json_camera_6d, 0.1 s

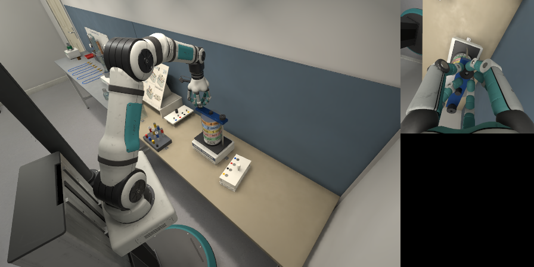R 1 -162 1006, 9 72 69, 98 -17 5, 28, tips 0 -24 147, 17 -15 146, 19 10 146, -4 21 146, -22 2 145. Base. Camera 1696, -9 -72 -69
{"arm": {"position": [0.001, -0.162, 1.006], "rotation": [-0.158, -0.675, 0.721, 0.983, -0.173, 0.055], "gripper": 0.028, "thumb": [0.000, -0.024, 0.147], "index": [0.017, -0.015, 0.146], "middle": [0.019, 0.010, 0.146], "ring": [-0.004, 0.021, 0.146], "little": [-0.022, 0.002, 0.145]}, "base": [0.000, 0.000, 0.000]}

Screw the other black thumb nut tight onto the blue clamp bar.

{"arm": {"position": [0.005, -0.177, 0.984], "rotation": [-0.335, -0.631, 0.700, 0.938, -0.292, 0.185], "gripper": 0.031, "thumb": [0.000, -0.026, 0.147], "index": [0.020, -0.015, 0.146], "middle": [0.020, 0.013, 0.146], "ring": [-0.007, 0.023, 0.146], "little": [-0.025, 0.000, 0.145]}, "base": [0.000, 0.000, 0.000]}
